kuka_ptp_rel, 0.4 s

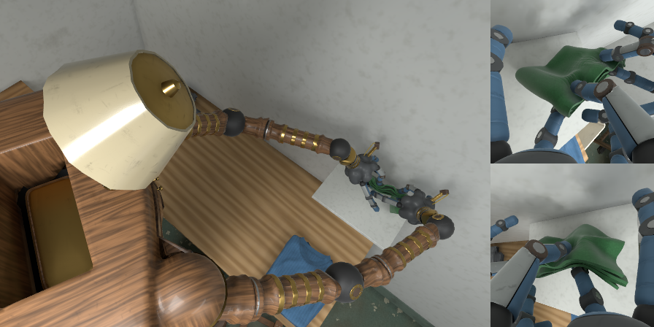R joints 20 63 -48 34 -98 64 -66, 997 -172 1302, 35 61 -71, -35 -61 -71, 5, tips 0 -15 180, 116 0 177, -4 10 184, -115 0 178. L joints 18 54 -71 72 -139 47 12, 934 -80 1303, 60 -45 -67, 53 -40 75, 5, tips 0 10 179, 115 0 177, -4 -15 182, -116 0 177. Torso joints 762. Base. Camera 114 -361 2520, 26 42 -87, 90 -44 6

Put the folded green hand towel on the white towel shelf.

R: PTP_REL {A1 5.16, A2 -5.07, A3 -2.60, A4 11.54, A5 -3.18, A6 -0.64, A7 5.96}
R: GRIP(0.4)
L: PTP_REL {A1 2.36, A2 -2.26, A3 -1.28, A4 3.30, A5 -0.87, A6 0.07, A7 -0.65}
L: GRIP(0.0)
